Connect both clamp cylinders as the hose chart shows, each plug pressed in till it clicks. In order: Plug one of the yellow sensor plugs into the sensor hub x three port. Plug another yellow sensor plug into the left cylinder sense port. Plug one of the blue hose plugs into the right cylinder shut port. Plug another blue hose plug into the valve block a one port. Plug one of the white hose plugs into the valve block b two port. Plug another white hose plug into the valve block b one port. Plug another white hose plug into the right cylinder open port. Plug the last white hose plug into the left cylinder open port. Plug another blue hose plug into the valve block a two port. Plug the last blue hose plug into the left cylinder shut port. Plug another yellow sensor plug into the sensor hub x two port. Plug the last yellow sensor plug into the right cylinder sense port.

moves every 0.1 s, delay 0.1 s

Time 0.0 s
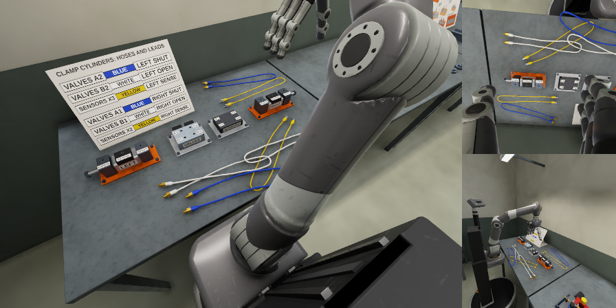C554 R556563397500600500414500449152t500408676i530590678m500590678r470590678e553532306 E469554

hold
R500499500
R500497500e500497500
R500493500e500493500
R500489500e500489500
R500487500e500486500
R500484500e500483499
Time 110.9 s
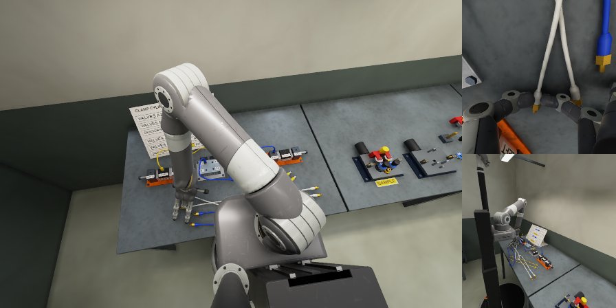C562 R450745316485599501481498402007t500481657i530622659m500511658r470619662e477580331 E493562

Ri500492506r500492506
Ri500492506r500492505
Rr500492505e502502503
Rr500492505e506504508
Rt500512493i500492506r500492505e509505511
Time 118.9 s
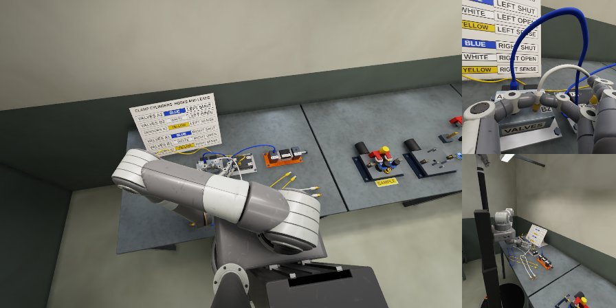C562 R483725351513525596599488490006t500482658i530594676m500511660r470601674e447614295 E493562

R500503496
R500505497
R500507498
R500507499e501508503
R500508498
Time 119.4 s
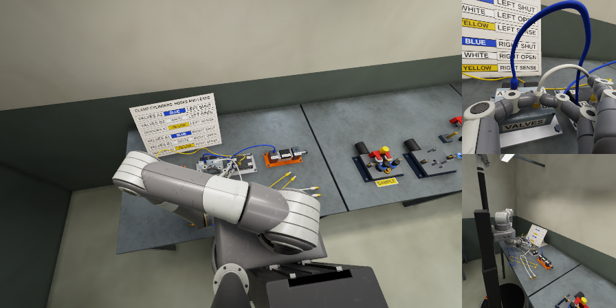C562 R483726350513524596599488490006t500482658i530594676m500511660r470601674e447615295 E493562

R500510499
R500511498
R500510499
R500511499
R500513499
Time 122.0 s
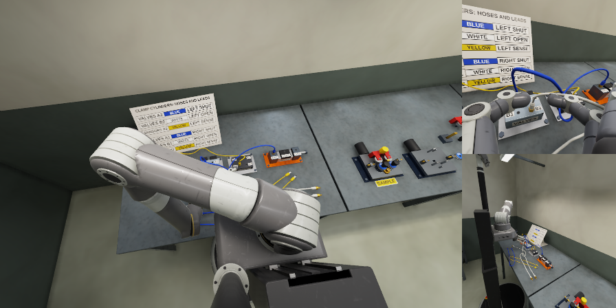C562 R482702338525530592597488477027t500474658i530625657m500524660r470622660e451589294 E493562

R516468499493530503500r500506494
R521474498492531504500r500508492
R526478497492531505500
R530481499494531506500r500504496e543472533
R534484499494531507500r500502498
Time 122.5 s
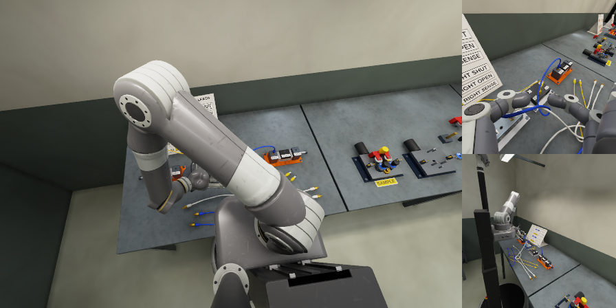C562 R493687335565545561572489431027t500474658i530625657m500524660r470623659e471564311 E493562

R538486499495531508500
R542489499496530508500
R546491499497530508500
R548492499498531509500
R549494498498530509500
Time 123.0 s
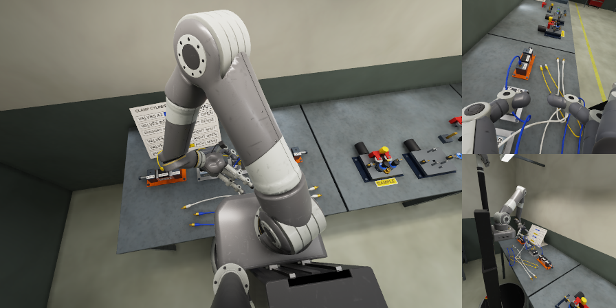C562 R516681333579560515525491404027t500474658i530625657m500524660r470621660e498550323 E493562

R550495498499529509500
R550496498501529509500
R549498498502529508500
R548499498502527508500
R547500497503527508500
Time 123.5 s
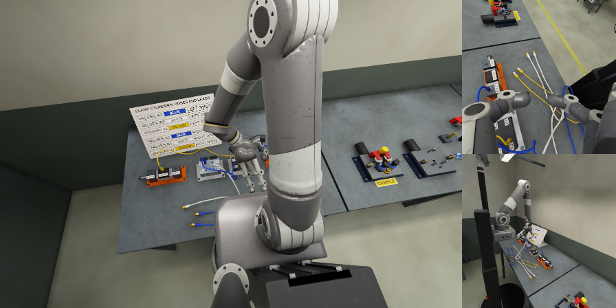C562 R542679331564572475471492405027t500474658i530625657m500524660r470621660e527540324 E493562

R547501497504527507500
R546502497505527507500
R545503497506527506500
R545504497507527505500
R544505496508527505500
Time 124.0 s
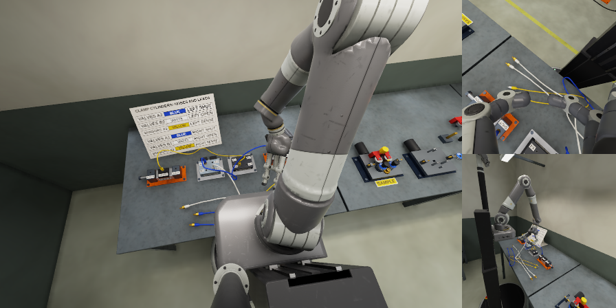C562 R567681328535582455428493431027t500474658i530625657m500524660r470621660e548535317 E493562

R543506496509528504500
R541508496509528503500
R538509495509529503500
R536511495510529502500
R533512494510528500500
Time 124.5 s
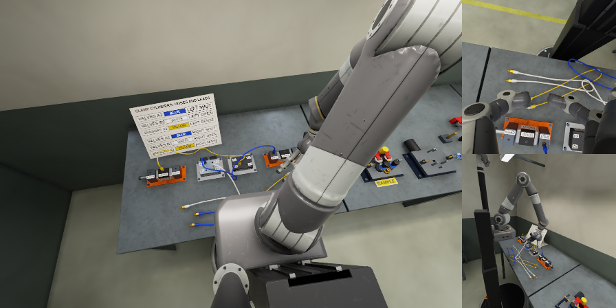C562 R587685326507590458404495473027t500474658i530625657m500524660r470621660e566535311 E493562

R529513494510528499500
R525514494510529498500
R523516494510529497500
R521517493510529496500
R518518493510528496500
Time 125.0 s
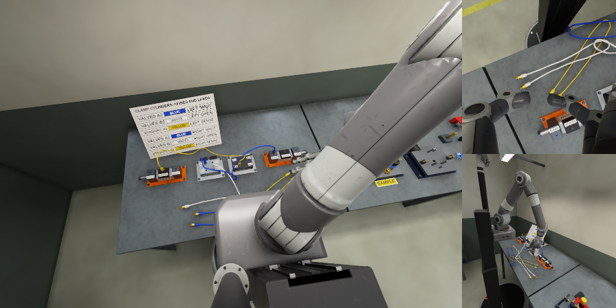C562 R604694323490597478406498533027t500474658i530625657m500524660r470621660e580538306 E493562

R515519493509528495500
R512521493508529493500
R510522493508529492500
R507523493507528492500
R506525493506528491500
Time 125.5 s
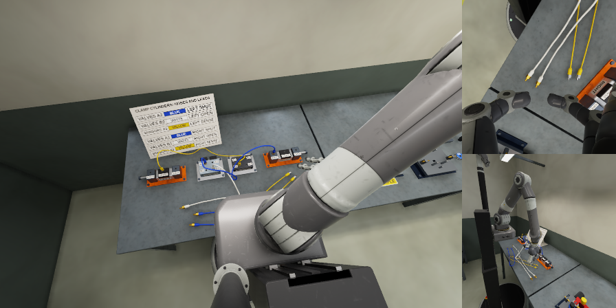C562 R612705319496600498437499578027t500474658i530625657m500524660r470621660e589542303 E493562

R504527493505529490500
R503530493503529490500
R502533493502527490500
R501536494502519493500
R500537496501509496500
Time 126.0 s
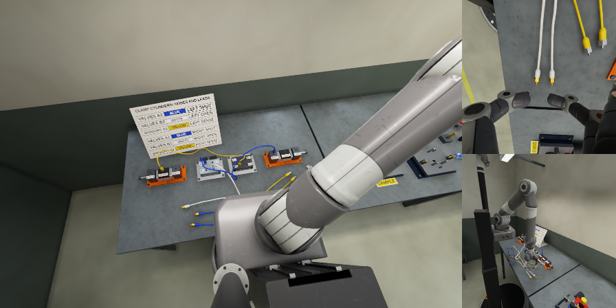C562 R615722315513599502486500599027t500474658i530625657m500524660r470621660e598553310 E493562

R500530498500503498500
R499520500
R498510501
hold
hold
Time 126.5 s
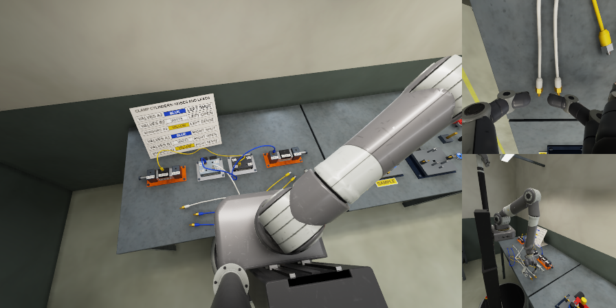C562 R615734314516599501491500600027t500474658i530625657m500524660r470621660e607567315 E493562

hold
R501511499501498500500
R502521498502497500500
R502521498
R500515500501499500500
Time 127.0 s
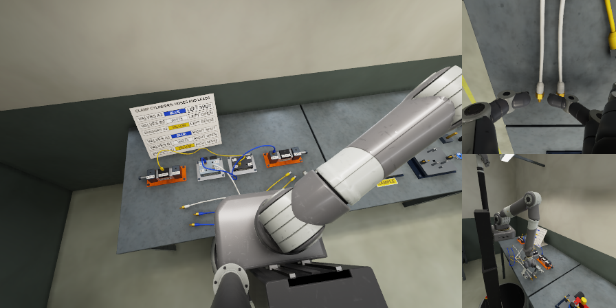C562 R616739314516599503489498599027t500474658i530625657m500524660r470621660e611571315 E493562

R499509500
R500505499
R501503494
R501503490e508503490
R500503488e509504489
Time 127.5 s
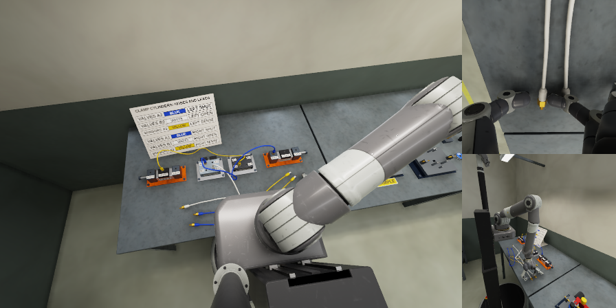C562 R616744312516599504488498599027t500474658i530625657m500524660r470621660e615577314 E493562

R500503488e508504491
R501504491m500499501e506505494
R501504495
R500502498
hold
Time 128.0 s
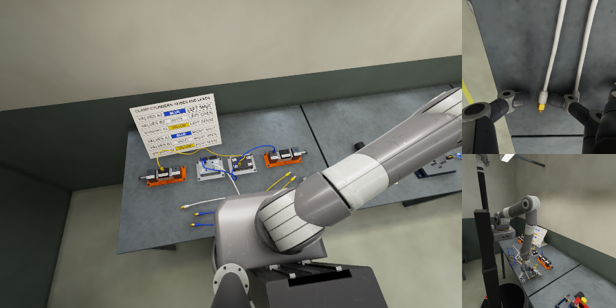C562 R616745308516599504488497599026t500474657i530625657m500524660r470621660e619579309 E493562

hold
hold
hold
Rt500504500m500495500
hold
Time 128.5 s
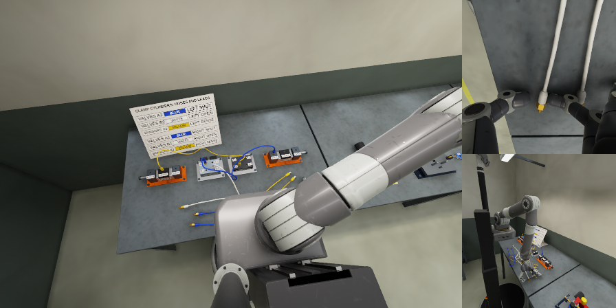C562 R616745308516599504488498599026t500474657i530625657m500523660r470621660e619579309 E493562

Rt500504500m500495500
Rt500503500m500495500
Rt500503500m500495500
Rt500503500m500495500
Rt500503500m500495500
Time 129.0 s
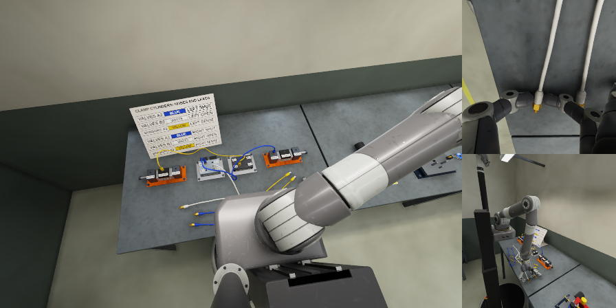C562 R616745307516599504488498599013t500479657i530625657m500515660r470621660e618579309 E493562

Rt500504500m500495500
Rt500501499i500499501m500496498r500503497
R500501500t500506496i500496503m500489493r500499500
Rt500510494i500492506m500482488r500496503
Rt500511494i500492506m500482488r500494505
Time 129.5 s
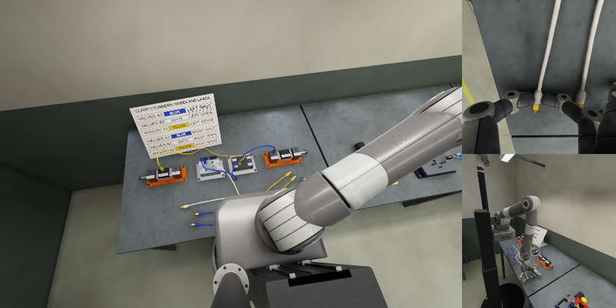C562 R616745308516599504488498599008t500481657i530623659m500512659r470618663e618579309 E493562

Rt500512494i500492506m500481489r500495504
Ri500492506r500496503
Rt500512494r500496502
Ri500492506r500497502
hold
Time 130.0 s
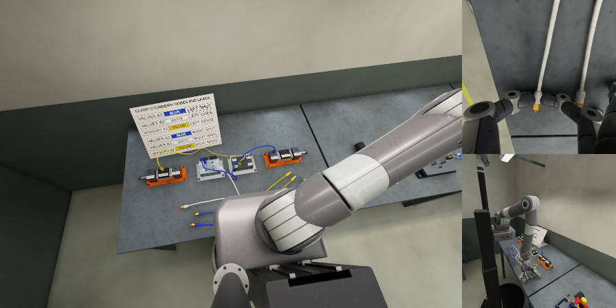C562 R616745308515599505488497599006t500482657i530619661m500512659r470609669e619579308 E493562

R500495499i500492506r500495503
R500484499r500496502
R499468501499499500500i500492505r500497502
R498452505499498500500i500492505r500496502
R497444508499493503500i500492505
